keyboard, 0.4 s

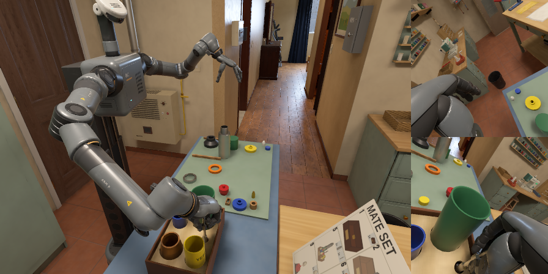R -24 537 472, -1 100 5, 79 -2 62, 9, tips 17 32 124, 24 58 125, 6 58 125, -13 40 67. L 115 287 1220, 0 100 0, -99 0 11, 96, tips 17 13 122, 29 -106 123, 6 -107 125, -18 -107 121. Base. Camera 663, -2 46 89, 100 4 0

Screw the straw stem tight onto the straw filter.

R> a2 s1 e9 x9 thumb 1 13 -5 index -1 -7 -2 middle 0 -6 -3 ring 0 0 -4
